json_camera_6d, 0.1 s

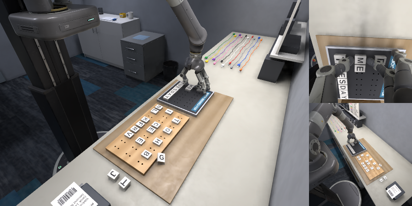R 222 -112 1042, 2 80 60, 81 34 -47, 36, tips 0 -31 176, 30 96 176, 0 28 178, -30 97 176. Camera 1373, -2 -80 -60
{"arm": {"position": [0.222, -0.112, 1.042], "rotation": [0.585, -0.497, 0.640, 0.811, 0.344, -0.474], "gripper": 0.036, "thumb": [0.000, -0.031, 0.176], "index": [0.030, 0.096, 0.176], "middle": [0.000, 0.028, 0.178], "ring": [-0.030, 0.097, 0.176]}}

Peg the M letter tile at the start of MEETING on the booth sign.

{"arm": {"position": [0.222, -0.114, 1.041], "rotation": [0.585, -0.497, 0.640, 0.811, 0.344, -0.474], "gripper": 0.039, "thumb": [0.000, -0.033, 0.176], "index": [0.030, 0.095, 0.176], "middle": [0.000, 0.030, 0.178], "ring": [-0.030, 0.098, 0.176]}}
